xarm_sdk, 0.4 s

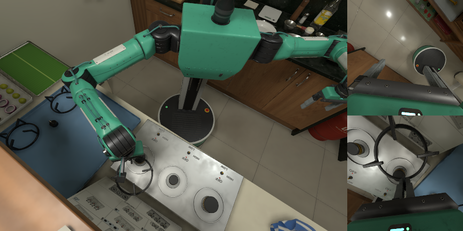R 593 -320 184, -1 -1 -100, 27 -96 1, 6. L 312 504 245, 0 0 -100, 0 -100 0, 110. Base. Camera 726 -186 833, -46 4 -89, -6 100 7
right.set_servo_cartesian([592.6, -319.7, 184.2, 179.4, 0.5, 15.9])
right.set_gripper_position(45)
left.set_servo_cartesian([312.4, 504.1, 245.1, -179.9, 0.1, 0.0])
left.set_gripper_position(850)
base.move(0.0, 0.0, 0.0)

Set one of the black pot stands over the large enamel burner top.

right.set_servo_cartesian([617.2, -217.7, 184.9, 179.6, 0.1, 16.0])
right.set_gripper_position(0)
left.set_servo_cartesian([312.2, 504.6, 244.9, -180.0, 0.1, 0.0])
